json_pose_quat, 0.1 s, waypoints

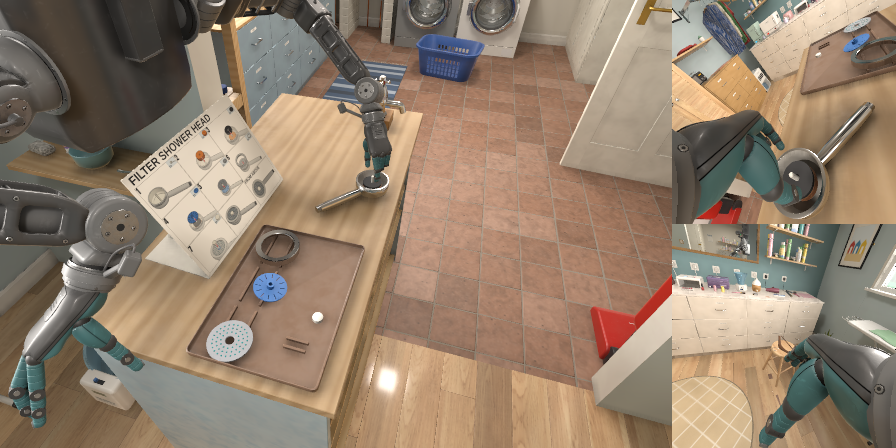R 312 -454 267, 32 -24 -92, -50 -86 5, 96, tips 15 -12 123, 21 106 124, 4 106 125, -13 107 122. L 433 382 77, -1 -1 -100, -63 78 0, 41, tips 14 -7 124, 15 -81 125, 7 -44 68, -10 -41 60. Base. Camera 696 -547 784, -27 67 -69, 93 38 0
{"right": {"position": [0.312, -0.454, 0.267], "rotation": [0.078, 0.946, -0.249, 0.190], "gripper": 0.096, "thumb": [0.015, -0.012, 0.123], "index": [0.021, 0.106, 0.124], "middle": [0.004, 0.106, 0.125], "ring": [-0.013, 0.107, 0.122]}, "left": {"position": [0.433, 0.382, 0.077], "rotation": [0.007, 0.334, -0.942, 0.002], "gripper": 0.041, "thumb": [0.014, -0.007, 0.124], "index": [0.015, -0.081, 0.125], "middle": [0.007, -0.044, 0.068], "ring": [-0.010, -0.041, 0.060]}, "base": [0.000, 0.000, 0.000]}

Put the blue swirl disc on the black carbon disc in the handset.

{"right": {"position": [0.313, -0.455, 0.267]}, "left": {"position": [0.431, 0.364, 0.089], "rotation": [-0.001, 0.332, -0.943, 0.003], "gripper": 0.040, "thumb": [0.014, -0.009, 0.124], "index": [0.015, -0.083, 0.125], "middle": [0.007, -0.044, 0.072], "ring": [-0.010, -0.040, 0.065]}, "base": [0.000, -0.001, 0.000]}
